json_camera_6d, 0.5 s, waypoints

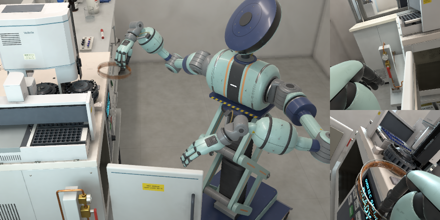R -214 -234 2073, -11 90 42, -50 31 -81, 2, tips 15 36 124, 23 54 126, 4 52 124, -13 57 122. L 123 173 1478, -20 61 77, 93 -13 34, 96, tips 15 12 123, 21 -106 124, 4 -106 125, -13 -107 122. Camera 1441, -1 -81 -58
{"right": {"position": [-0.214, -0.234, 2.073], "rotation": [0.858, 0.301, -0.416, -0.501, 0.315, -0.806], "gripper": 0.002, "thumb": [0.015, 0.036, 0.124], "index": [0.023, 0.054, 0.126], "middle": [0.004, 0.052, 0.124], "ring": [-0.013, 0.057, 0.122]}, "left": {"position": [0.123, 0.173, 1.478], "rotation": [-0.307, -0.785, 0.539, 0.931, -0.129, 0.342], "gripper": 0.096, "thumb": [0.015, 0.012, 0.123], "index": [0.021, -0.106, 0.124], "middle": [0.004, -0.106, 0.125], "ring": [-0.013, -0.107, 0.122]}}

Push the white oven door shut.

{"right": {"position": [-0.325, -0.267, 2.116], "rotation": [0.663, 0.420, -0.619, -0.748, 0.337, -0.572], "gripper": 0.000, "thumb": [0.015, 0.057, 0.116], "index": [0.021, 0.041, 0.121], "middle": [0.005, 0.047, 0.122], "ring": [-0.012, 0.053, 0.120]}, "left": {"position": [0.145, 0.277, 1.507], "rotation": [-0.011, -0.962, 0.273, 0.956, 0.070, 0.285], "gripper": 0.096, "thumb": [0.015, 0.012, 0.123], "index": [0.021, -0.106, 0.124], "middle": [0.004, -0.106, 0.125], "ring": [-0.013, -0.107, 0.122]}}
